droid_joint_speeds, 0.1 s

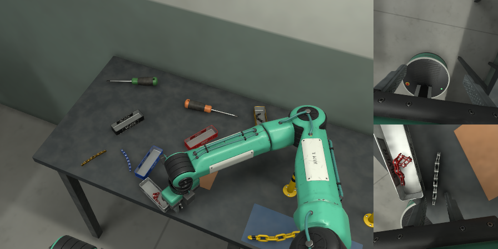R joints 53 74 -65 121 76 -86 68, 456 -386 14, 1 -1 -100, -40 -92 0, 36. L joints 80 10 -64 101 85 -115 88, 499 -33 212, 0 0 -100, 0 -100 0, 110. Torso joints 544. Camera 216 88 1115, 25 -55 -80, -91 -40 -1

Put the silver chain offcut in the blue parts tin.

[-0.01, 0.00, 0.00, -0.01, -0.01, 0.01, -0.01, 0.68, 0.00, 0.00, 0.00, -0.01, 0.00, 0.00, 0.00, 0.00, 0.000]
